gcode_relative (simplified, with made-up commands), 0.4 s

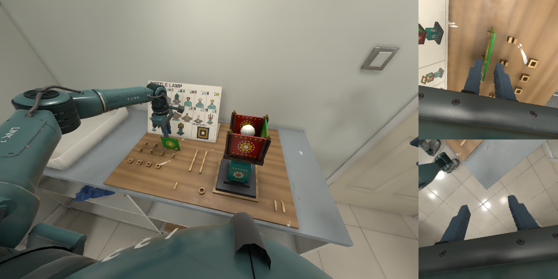R 379 -361 364, 0 1 -100, 88 -47 0, 63. L 577 324 125, 0 -1 -100, -100 1 0, 20. Base. Head 12 43. Camera 110 17 568, 72 15 -68, 21 -98 0

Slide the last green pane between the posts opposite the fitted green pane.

T2 G91 G1 X0.0 Y0.3 Z-11.3
